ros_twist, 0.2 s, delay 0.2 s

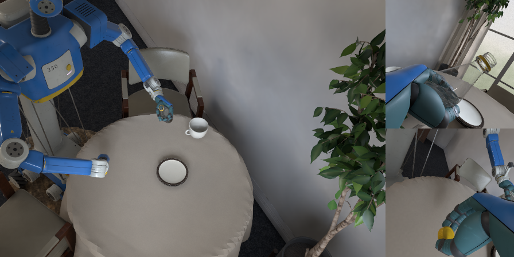R 480 -122 826, -1 0 -100, -48 88 1, 23, tips 15 27 124, 22 63 125, 5 66 125. L 521 270 875, 42 -85 -32, -91 -41 -10, 2, tips 15 -37 120, 22 -58 121, 4 -49 113. Base. Camera 1209 -778 2402, -27 56 -78, 81 58 13

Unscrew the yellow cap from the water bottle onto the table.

right_twist: {linear: {x: 0.001, y: -0.007, z: -0.124}, angular: {x: -0.01, y: 0.02, z: -0.05}}
right_gripper: {position: 0.008}
right_thumb: {thumb_x: 0.000, thumb_y: 0.000, thumb_z: 0.000}
right_index: {index_x: 0.000, index_y: 0.000, index_z: 0.000}
right_middle: {middle_x: 0.000, middle_y: 0.000, middle_z: 0.000}
left_twist: {linear: {x: 0.080, y: 0.179, z: -0.027}, angular: {x: 0.35, y: -0.10, z: 0.58}}
left_gripper: {position: 0.000}
left_thumb: {thumb_x: 0.000, thumb_y: 0.000, thumb_z: 0.000}
left_index: {index_x: 0.000, index_y: 0.000, index_z: 0.000}
left_middle: {middle_x: 0.000, middle_y: 0.000, middle_z: 0.000}
cmd_vel: {linear: {x: 0.000, y: 0.000}, angular: {z: 0.00}}
